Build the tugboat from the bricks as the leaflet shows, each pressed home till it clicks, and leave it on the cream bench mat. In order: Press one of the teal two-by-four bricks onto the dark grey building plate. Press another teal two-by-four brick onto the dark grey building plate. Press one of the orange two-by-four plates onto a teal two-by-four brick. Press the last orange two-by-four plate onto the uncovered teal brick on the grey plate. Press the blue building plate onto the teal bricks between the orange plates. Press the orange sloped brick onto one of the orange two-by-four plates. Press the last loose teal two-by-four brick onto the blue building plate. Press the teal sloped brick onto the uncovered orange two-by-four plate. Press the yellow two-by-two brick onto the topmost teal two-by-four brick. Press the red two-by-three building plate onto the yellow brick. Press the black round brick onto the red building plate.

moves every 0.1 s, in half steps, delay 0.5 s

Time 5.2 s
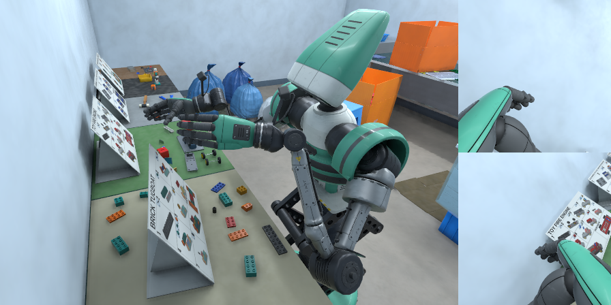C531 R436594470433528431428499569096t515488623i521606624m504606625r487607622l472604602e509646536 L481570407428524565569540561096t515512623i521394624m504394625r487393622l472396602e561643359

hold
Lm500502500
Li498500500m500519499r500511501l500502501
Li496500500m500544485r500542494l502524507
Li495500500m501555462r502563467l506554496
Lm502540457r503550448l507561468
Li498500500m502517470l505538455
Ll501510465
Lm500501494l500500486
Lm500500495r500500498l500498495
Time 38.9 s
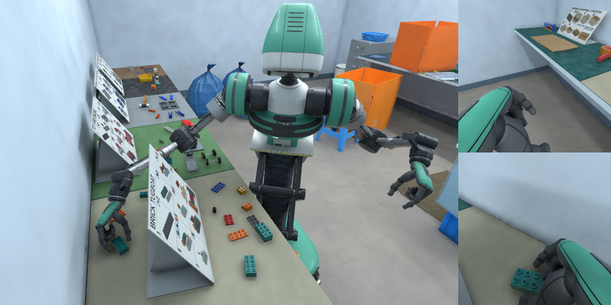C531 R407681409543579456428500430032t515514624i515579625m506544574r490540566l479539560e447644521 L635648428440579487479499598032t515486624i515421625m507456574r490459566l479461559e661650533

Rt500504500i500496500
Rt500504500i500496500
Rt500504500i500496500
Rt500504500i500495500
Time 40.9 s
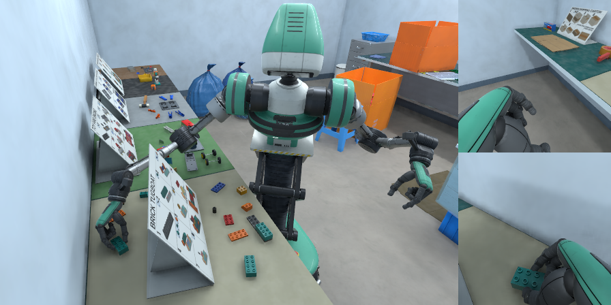C531 R407680409543579456428500430014t515526624i516567625m507544565r490541558l479540552e446644521 L635649428440579487479499598032t515486624i515421625m507456574r490459566l479461559e661650533

R522424520483494485500
R519434515487492486500
R520452508494490491500t504532487i505471488r500501499
R522466506500488498500
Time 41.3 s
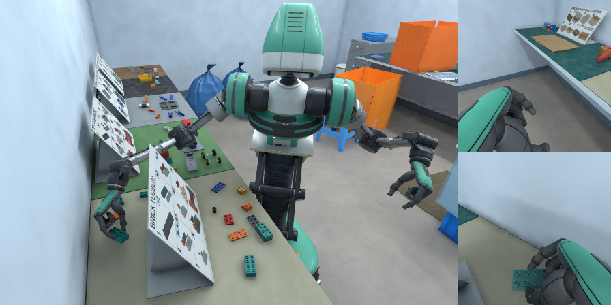C531 R410663412548572450429499430013t511527624i518567625m507545563r490542557l478541551e444642526 L635649428440579487479499598032t515486624i515421625m507456574r490459566l479461559e661650533

R515480505
R507492503t502531488i500469487
hold
hold
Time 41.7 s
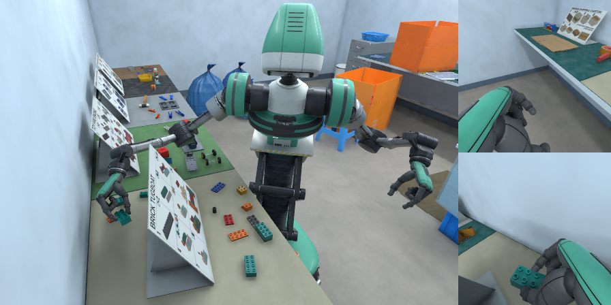C531 R414652415555565448432499427014t519527624i516566625m507545563r490542556l478542551e443641530 L636648428440579487479499598032t515486624i515421625m507456574r490459566l479461559e661650533

Ri506470488 B500500499
B497503492
B492507480
B487513465
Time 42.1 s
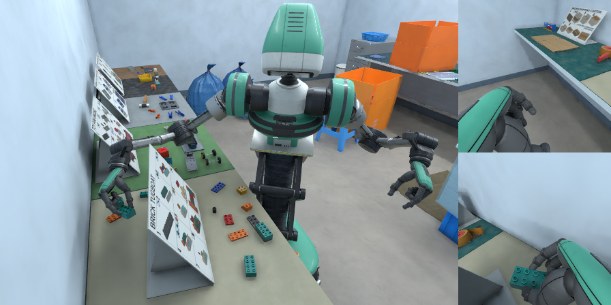C531 R416649415557566450434499424014t518527624i514567625m507545563r490543556l478542551e442641531 L636648428440579487479499598032t515486624i515421625m507456574r490459566l479461559e661650533

B482517451
B478522439
Rt500531488 B475525430
B473527425
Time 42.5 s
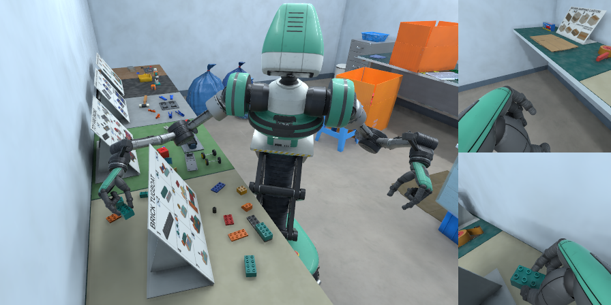C531 R414650420556566449433500426014t519527624i515567625m507545563r490543556l478542551e444641535 L634649426440579489481499598032t515486624i515421625m507456574r490459566l479461559e662650531

B472528423
B473528424
B475526428
B477523436
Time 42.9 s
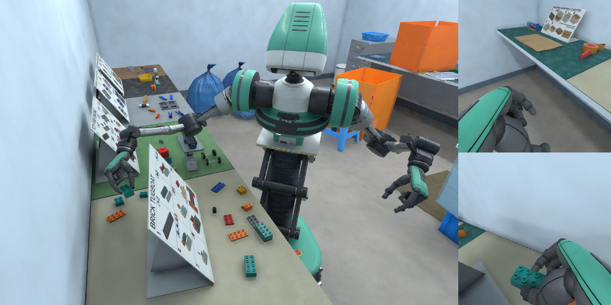C531 R407649452546565440421499438014t519527624i515567625m507545563r490543556l478542551e455641560 L625648423439579499497499600032t515486624i515421625m507456574r490459566l479461559e670650521

B481519448
B486514461
B491508476
B496503489
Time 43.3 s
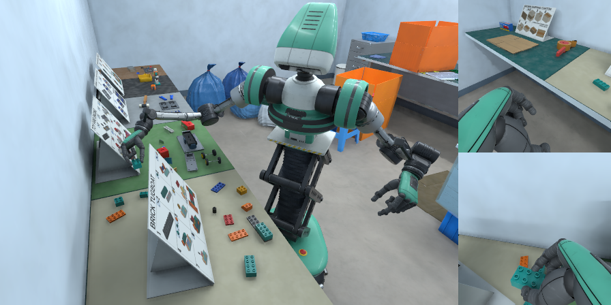C531 R406649494533565432410499456014t518527624i515567625m507545563r490543556l478542551e475641590 L612648419440579512519500598032t515486624i515421625m507456574r490459566l479461559e677650506

Rt500531488i506469487
hold
hold
hold
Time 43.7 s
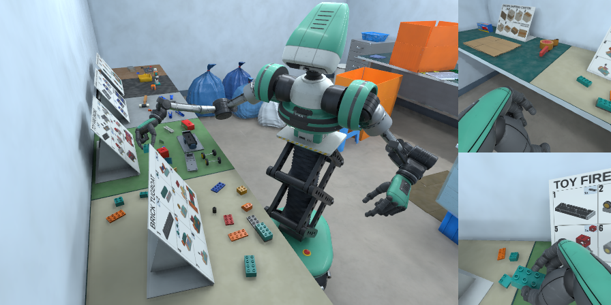C531 R409649517524566428405499467014t518527624i515567625m507545563r490543556l478542551e489641604 L605648418441579519530499595032t515486624i515421625m507456574r490459566l479461559e679650497

hold
hold
hold
R519502489
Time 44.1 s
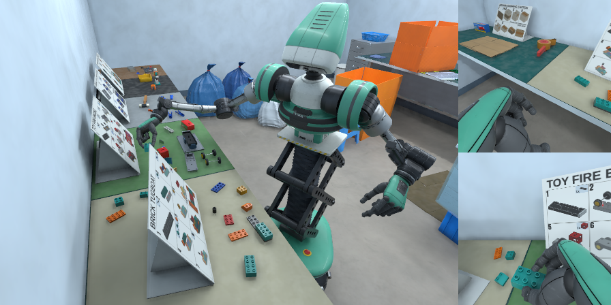C531 R408650518524566428405499468014t516527624i515567625m507545563r490543556l478542551e489641604 L604649418442579519531499595032t515486624i515421625m507456574r490459566l479461559e679650496

R541504474503498500500
R562504462
R573504452504498502500
R584506447504498502500
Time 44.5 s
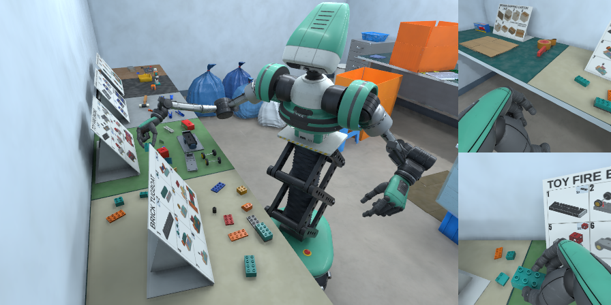C531 R408649518524566428405499468014t516527624i515567625m507545563r490543556l478542551e489641604 L604648418442579519531499595032t515486624i515421625m507456574r490459566l479461559e679650496

R592508444504498502500
R596510440504498502500
R598510438504496502500t501531488
R596512440504496499500
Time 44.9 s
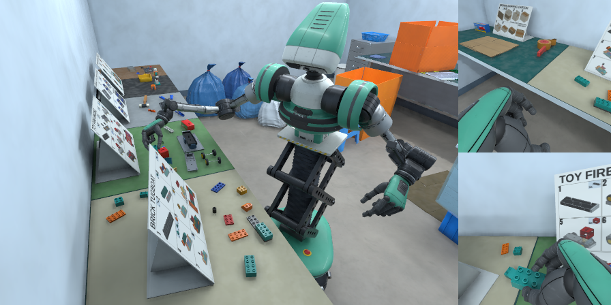C531 R422650510524568430406499467014t516527624i515567625m507545563r490543556l478542551e492644607 L604648418442579519531499595032t515486624i515421625m507456574r490459566l479461559e679650496

R596512440504496499500
R596514440506496500500
R596516440
R595516441504498502500
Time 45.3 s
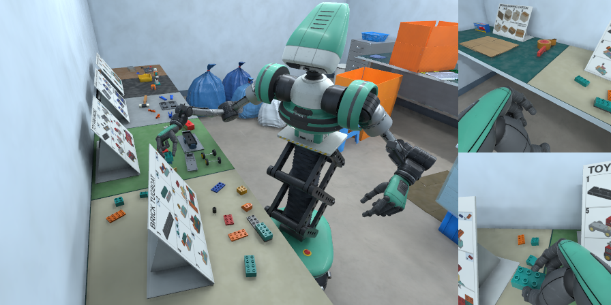C531 R439652499524570432406499466014t516527624i515567625m507545563r490543556l478542551e496648607 L604648418442579519531499595032t515486624i515421625m507456574r490459566l479461559e679650496

R595518441504498502500
R595518441504498502500
R595518441506498500500
R595516441507496502500
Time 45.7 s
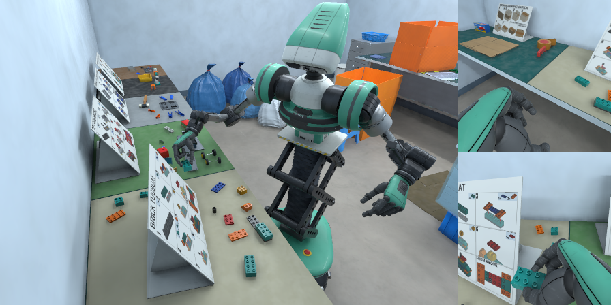C531 R458655487525572435407500464014t515527624i515567625m507545563r490543556l478542551e499653602 L604648418442579519531499595032t515486624i515421625m507456574r490459566l479461559e679650496

R595518441
R595518441504498502500e526520442
R596520443504498502500e530518440
R592520444504498502500e532514440
